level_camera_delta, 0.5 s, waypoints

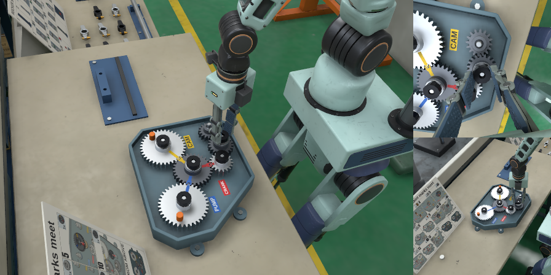R 90 726 652, 0 100 1, 71 0 70, 31. Base. Camera 828, 5 75 65, 100 -7 0

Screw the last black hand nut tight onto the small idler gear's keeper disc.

R500500500500500500515
